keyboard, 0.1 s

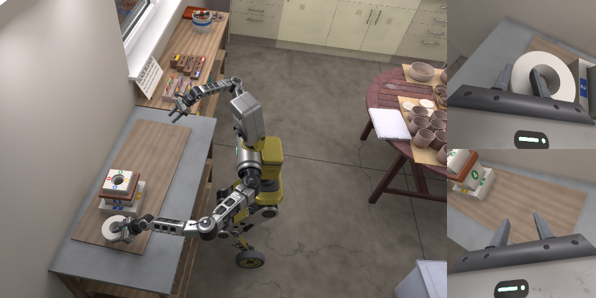R -241 1368 1419, -67 67 -31, -42 0 91, 50. L -460 1507 732, -81 58 -7, -8 1 100, 40. Base. Camera 1613, 3 75 66, 100 -4 0

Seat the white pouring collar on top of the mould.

L> a3 r23 w5 e1 x10
